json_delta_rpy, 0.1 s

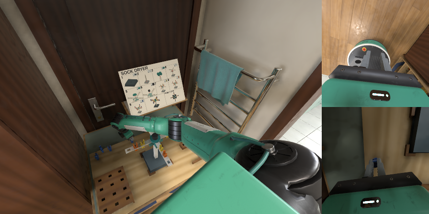R 694 -243 869, 0 -24 -97, -100 1 -1, 11. L 5 402 704, 0 0 -100, 100 3 0, 30. Base. Head -38 42. Camera 119 -51 1658, 59 -46 -66, -61 -79 0

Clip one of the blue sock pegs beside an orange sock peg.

{"right": {"position": {"x": -0.4, "y": -0.3, "z": 14.4}, "grip": 0.07}}
